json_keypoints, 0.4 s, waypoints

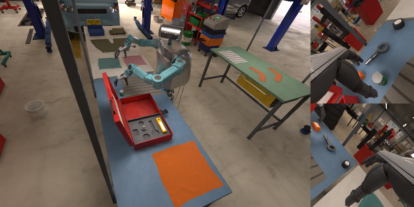R 500 -290 218, 17 5 -98, 95 26 18, 96, tips 15 -12 123, 21 106 124, 4 106 125. L 583 90 133, 0 0 -100, -97 26 0, 86, tips 15 4 124, 21 -98 126, 4 -97 125. Base. Camera 795 1274 1030, -33 -65 -68, -93 37 9
{"right": {"points": [479.7, -295.7, 336.3, 445.0, -305.1, 207.9, 555.3, -275.4, 228.3], "thumb": [15.1, -12.1, 123.1], "index": [21.2, 105.7, 124.2], "middle": [4.0, 106.4, 125.3]}, "left": {"points": [583.1, 89.3, 253.2, 531.3, 103.5, 133.5, 634.0, 75.9, 133.0], "thumb": [15.3, 4.1, 124.3], "index": [21.3, -97.6, 125.6], "middle": [4.0, -96.9, 125.1]}, "base": [0.0, 0.0, 0.000]}

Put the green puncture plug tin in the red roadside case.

{"right": {"points": [479.6, -295.4, 336.2, 445.0, -304.8, 207.8, 555.3, -275.0, 228.3], "thumb": [15.0, -12.0, 123.1], "index": [21.2, 105.6, 124.3], "middle": [4.0, 106.3, 125.3]}, "left": {"points": [584.0, 82.5, 220.6, 532.7, 96.4, 100.7, 634.9, 68.9, 100.5], "thumb": [15.3, 3.1, 124.3], "index": [21.2, -96.8, 125.6], "middle": [4.0, -95.9, 125.1]}}
